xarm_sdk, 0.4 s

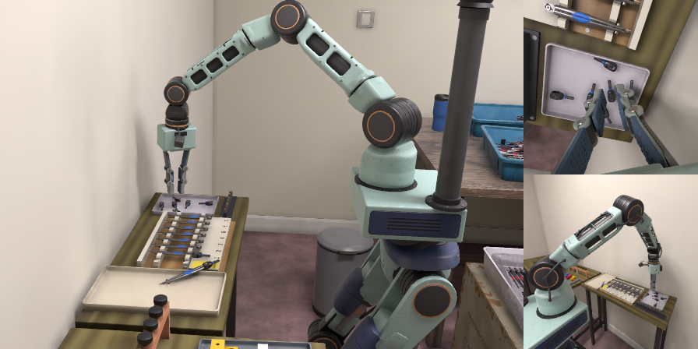R 579 -212 877, 4 -6 -100, 87 49 0, 18. Base. Camera 300 1355 1471, 2 -94 -33, -100 -3 4
arm.set_servo_cartesian([579.0, -212.1, 877.3, 179.8, 4.3, 119.6])
arm.set_gripper_position(110)
base.move(0.0, 0.0, 0.0)

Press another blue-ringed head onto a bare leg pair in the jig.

arm.set_servo_cartesian([587.7, -235.2, 852.8, 179.6, 5.9, 112.6])
base.move(-0.1, 0.0, 0.0)
